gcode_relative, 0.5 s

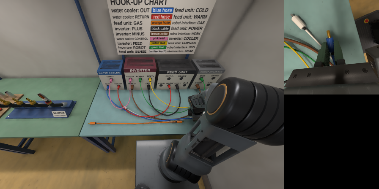R 288 -201 54, -9 -37 -92, -97 25 -1, 14. Base. Camera 17 164 628, 65 -2 -76, -3 -100 0

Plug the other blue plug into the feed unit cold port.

G91 G1 X37.2 Y25.7 Z17.8 A-0.4 B0.1 C20.6 S0.0
